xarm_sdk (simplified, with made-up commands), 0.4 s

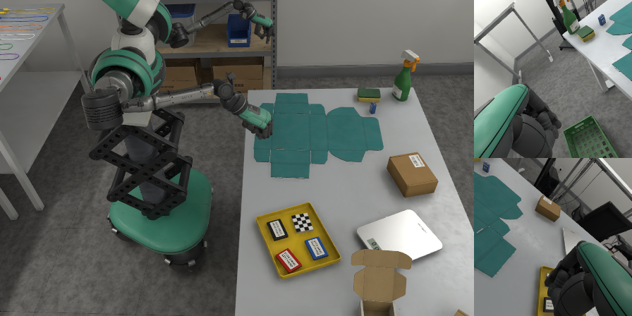R 504 -356 1023, 0 0 -100, 100 0 0, 0, tips 21 45 80, 17 48 125, 6 43 75, -10 40 66, -22 39 60. L 527 447 911, 10 -6 -99, -99 -1 -10, 0, tips 21 -45 80, 17 -48 124, 6 -43 75, -10 -40 66, -23 -38 60. Base. Camera 534 -1372 1917, -8 71 -70, 100 5 -6
right.set_servo_cartesian([504.5, -356.1, 1023.1, 180.0, 0.1, 89.9])
right.set_gripper_position(0)
right.move_thumb(21.3, 44.6, 80.0)
right.move_index(17.5, 47.8, 124.6)
right.move_middle(5.8, 43.4, 74.6)
right.move_ring(-10.3, 39.9, 66.0)
right.move_little(-22.1, 38.8, 59.9)
left.set_servo_cartesian([527.2, 446.6, 910.6, -174.2, -3.5, -90.0])
left.set_gripper_position(0)
left.move_thumb(21.3, -44.6, 80.0)
left.move_index(17.4, -47.6, 124.5)
left.move_middle(5.9, -43.4, 74.6)
left.move_ring(-10.0, -40.4, 65.9)
left.move_little(-22.5, -38.5, 60.0)
base.move(0.0, 0.0, 0.0)

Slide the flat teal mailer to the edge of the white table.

right.set_servo_cartesian([504.5, -356.3, 1023.0, 180.0, 0.0, 89.9])
right.move_thumb(21.2, 44.5, 80.0)
right.move_index(17.5, 47.6, 124.6)
right.move_middle(5.8, 43.4, 74.5)
right.move_ring(-10.4, 39.9, 65.9)
right.move_little(-22.2, 39.3, 59.5)
left.set_servo_cartesian([625.1, 337.0, 876.2, -164.0, -3.8, -95.0])
left.move_thumb(21.2, -44.6, 79.9)
left.move_index(17.6, -48.1, 124.5)
left.move_middle(5.8, -43.5, 74.6)
left.move_ring(-10.0, -40.4, 65.8)
left.move_little(-22.5, -39.0, 60.2)
